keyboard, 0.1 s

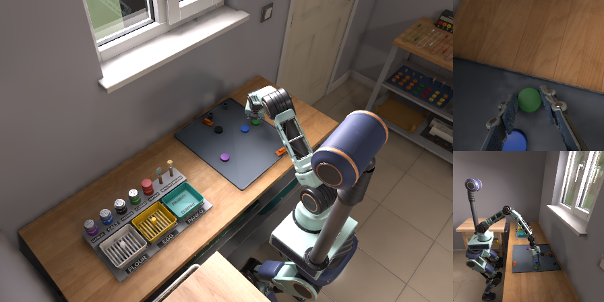R 201 1329 1370, 11 90 43, 97 0 -25, 43. Base. Camera 1364, 3 76 65, 100 -4 0

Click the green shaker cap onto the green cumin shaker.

> a5 r10 s5 x10
